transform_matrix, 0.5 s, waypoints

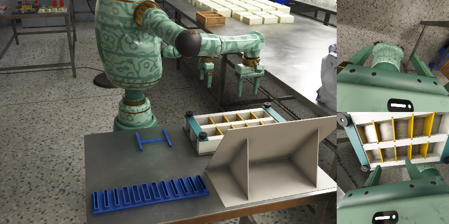R 411 -478 988, 1 0 -100, -99 -11 -1, 66. L 411 13 836, 0 0 -100, 0 -100 0, 110. Base. Camera -201 -1587 1545, 21 86 -47, 97 -24 1
right matrix: 0.114 -0.993 0.007 0.411 -0.993 -0.114 -0.001 -0.478 0.002 -0.007 -1.000 0.988; gripper: 0.066
left matrix: 1.000 0.001 -0.002 0.411 0.001 -1.000 0.000 0.013 -0.002 0.000 -1.000 0.836; gripper: 0.110
base: 0.000 0.000 0.000

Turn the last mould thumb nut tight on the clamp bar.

right matrix: 0.114 -0.993 -0.001 0.363 -0.993 -0.114 0.004 -0.496 -0.004 0.001 -1.000 1.004
left matrix: 1.000 0.001 -0.001 0.411 0.001 -1.000 0.000 0.013 -0.001 0.000 -1.000 0.836
